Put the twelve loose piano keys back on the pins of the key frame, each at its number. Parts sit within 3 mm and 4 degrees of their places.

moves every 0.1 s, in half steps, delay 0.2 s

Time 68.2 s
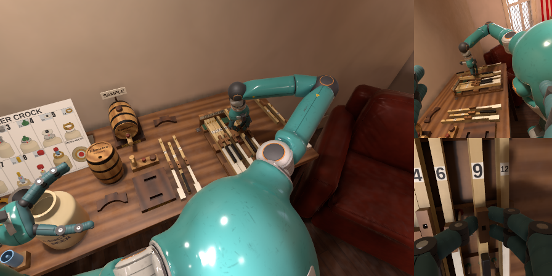C549 R538695436516598514591480537008t500487645i512512646m488512646e602626417 L425622313582507557551535422126t500575645i512426647m488426647e392689272

R500510496508500503500
R502504498506500504500
hold
R500500500
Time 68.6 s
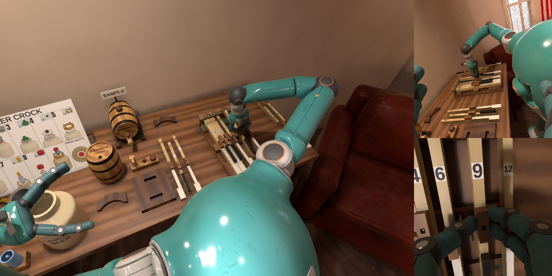C549 R538697436514597518591480537008t500487645i512512646m488512646e603626417 L425622313582507557551535422126t500575645i512426647m488426647e392689272

hold
Rt500510496i500493498m500493497
Rt500503499i500498499m500498499
Rt500499500i500501500m500501500
Rt500498500i500502500m500502500
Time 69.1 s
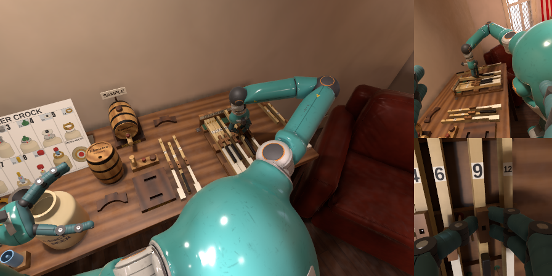C549 R538697436514597518591480536008t500487645i512512646m488512646e603626416 L425622313582507557551535422126t500575645i512426647m488426647e392689272

Rt500497500i500503500m500503500
Rm500503500
Rm500502500
Rt500499500i500502500
